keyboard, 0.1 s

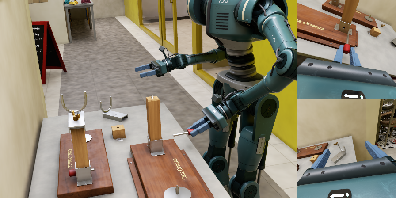R -72 479 1699, -96 13 -23, -23 2 97, 110. L 126 586 1231, -88 44 -17, -24 -9 97, 21. Base. Camera 1477, -2 34 94, 100 6 0

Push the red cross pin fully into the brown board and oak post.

L> a8 f2 s5 x21
